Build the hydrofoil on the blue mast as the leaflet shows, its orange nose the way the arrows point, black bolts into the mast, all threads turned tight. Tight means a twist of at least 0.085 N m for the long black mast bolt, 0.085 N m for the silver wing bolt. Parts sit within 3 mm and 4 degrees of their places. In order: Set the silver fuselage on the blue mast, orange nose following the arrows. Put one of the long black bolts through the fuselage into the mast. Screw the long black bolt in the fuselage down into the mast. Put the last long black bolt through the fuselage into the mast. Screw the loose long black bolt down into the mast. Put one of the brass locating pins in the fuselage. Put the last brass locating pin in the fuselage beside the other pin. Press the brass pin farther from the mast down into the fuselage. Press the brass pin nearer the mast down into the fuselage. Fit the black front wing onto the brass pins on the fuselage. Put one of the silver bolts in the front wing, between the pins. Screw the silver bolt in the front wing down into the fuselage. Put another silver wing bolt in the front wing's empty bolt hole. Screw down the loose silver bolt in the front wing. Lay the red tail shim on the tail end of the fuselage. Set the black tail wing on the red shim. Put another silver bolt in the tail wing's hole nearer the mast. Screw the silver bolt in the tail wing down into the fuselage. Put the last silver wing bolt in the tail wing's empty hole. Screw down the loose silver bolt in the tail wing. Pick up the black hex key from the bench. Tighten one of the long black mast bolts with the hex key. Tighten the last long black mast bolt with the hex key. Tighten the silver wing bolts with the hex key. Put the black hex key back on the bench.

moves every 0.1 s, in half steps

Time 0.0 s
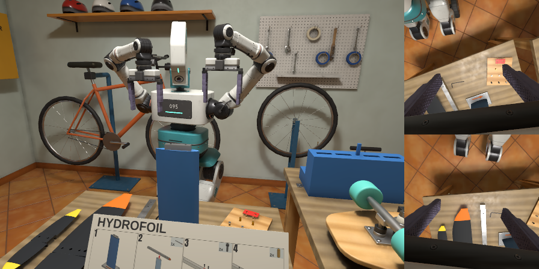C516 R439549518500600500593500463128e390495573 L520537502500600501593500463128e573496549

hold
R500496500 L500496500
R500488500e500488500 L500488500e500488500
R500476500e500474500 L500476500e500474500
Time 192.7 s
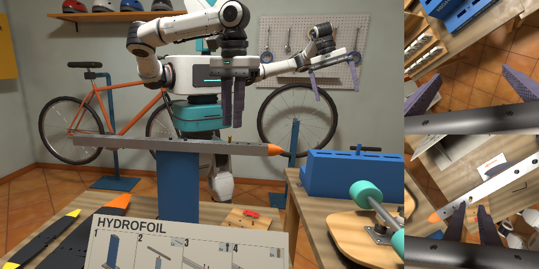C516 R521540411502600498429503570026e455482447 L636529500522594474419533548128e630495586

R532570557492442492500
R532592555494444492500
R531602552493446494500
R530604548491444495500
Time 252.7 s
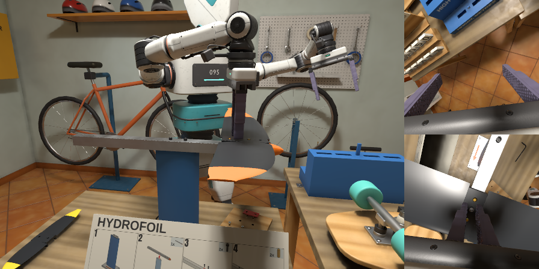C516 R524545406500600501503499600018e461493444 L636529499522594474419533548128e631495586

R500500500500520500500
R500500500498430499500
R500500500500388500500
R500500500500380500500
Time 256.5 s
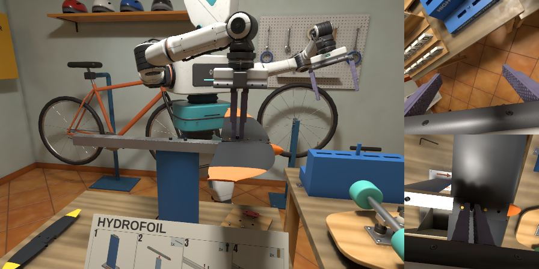C516 R524545406500600500596500473008e461496443 L636529499522594474419533548128e631495586

R498500499500620500500
R498500499500620500500
R498500499500620500500
R498500499500620500500
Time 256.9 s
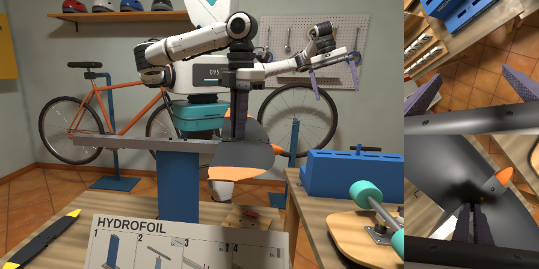C516 R524546406501600500539500408008e461495443 L636529499522594474419533548128e631495586

R498500499501620502500
R498500499501620502500
R498500499500618500500
R498500499500618500500
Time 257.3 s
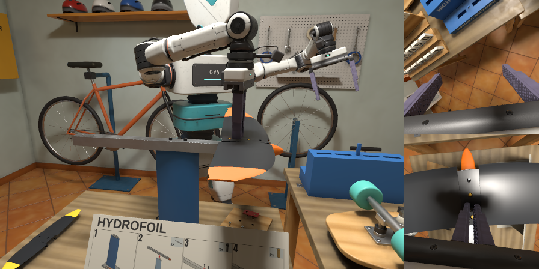C516 R524546406501600500453501412008e461495443 L636529499522594474419533548128e631495586

R498500501499620502500
R498500501501620502500
R498500501502620501500
R498500501500620500500
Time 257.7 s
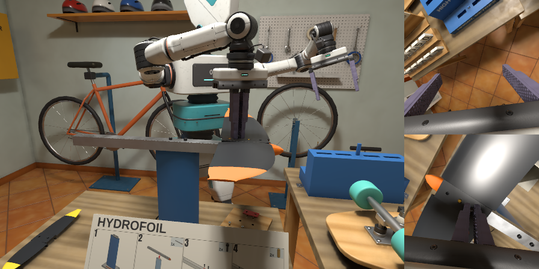C516 R524546406501600500402501482008e461495443 L636529499522594474419533548128e631495586

R499500502499620502500
R499500502501620502500
R499500502502618501500
R499500502502618501500
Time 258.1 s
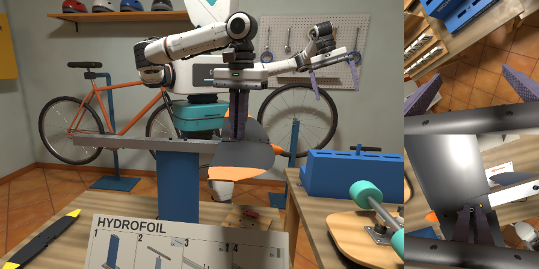C516 R524546406501600500424500565008e461494443 L636529499522594474419533548128e631495586

R499500502502620501500
R499500502502620501510
R500500500501620502508
R500500500501604502500e501492504
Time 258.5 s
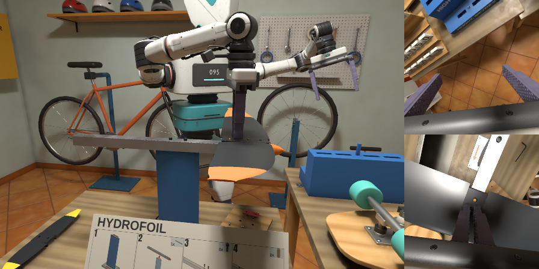C516 R524546406500600501503499600008e461494443 L636529499522594474419533548128e631495586

R500500500500520500500
R500500500500430500500
R500500500500388500500
R500500500500382500500
